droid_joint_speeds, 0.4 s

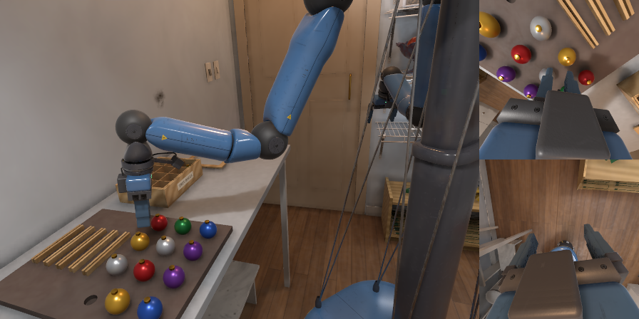R joints 33 -4 117 0 -93 0, 412 -432 81, 29 -19 -94, -54 -84 0, 94. L joints 81 22 91 0 -106 -3, 160 713 110, 3 12 -99, 98 -21 0, 26. Torso joints 781. Base. Camera -489 751 477, 84 -40 -37, -46 -88 -9

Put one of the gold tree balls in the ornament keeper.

[0.00, 0.00, 0.00, 0.00, 0.00, 0.00, 0.00, 0.40, 0.33, -0.53, -0.01, 0.18, 0.06, 0.72, 0.000, 0.000, 0.000, 0.000]
